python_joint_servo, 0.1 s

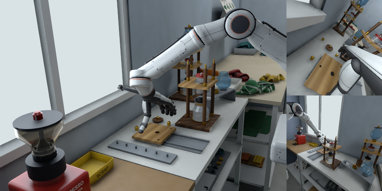R joints -19 48 76 -62 86 101, 700 77 62, 0 0 -100, 0 -100 0, 136, tips 20 -51 152, 30 182 150, 6 181 152, -21 173 151, -44 159 136. Torso joints 531. Base. Camera 121 1099 593, 50 -81 -31, -86 -51 -5
arm.servo_j([-0.329, 0.846, 1.333, -1.080, 1.502, 1.758])
arm.gripper.move(0.136)
arm.move_thumb(0.020, -0.051, 0.152)
arm.move_index(0.030, 0.182, 0.150)
arm.move_middle(0.006, 0.181, 0.152)
arm.move_ring(-0.021, 0.173, 0.151)
arm.move_little(-0.044, 0.159, 0.136)
torso.move(0.531)
base.move(0.000, 0.000, 0.000)

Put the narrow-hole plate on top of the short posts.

arm.servo_j([-0.329, 0.847, 1.332, -1.080, 1.503, 1.757])
arm.move_thumb(0.021, -0.053, 0.148)
arm.move_index(0.030, 0.185, 0.147)
arm.move_middle(0.005, 0.185, 0.148)
arm.move_ring(-0.018, 0.186, 0.143)
arm.move_little(-0.044, 0.180, 0.116)
